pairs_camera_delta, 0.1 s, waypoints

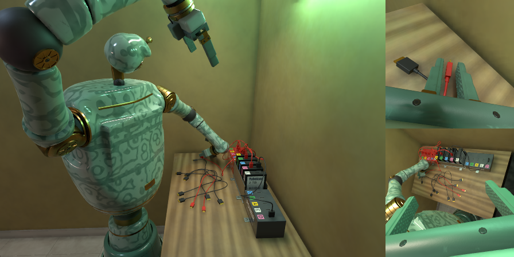R 26 -205 593, 41 56 72, 47 55 -69, 110. L 66 176 1474, -55 31 78, 75 -23 62, 21. Base. Camera 700, -2 -94 -34

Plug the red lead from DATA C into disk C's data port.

R: position x=+0 y=+1 z=+0 rotation rx=-0.1 ry=-0.3 rz=-0.1 | L: position x=+0 y=+11 z=+4 rotation rx=+0.3 ry=+0.6 rz=-0.6
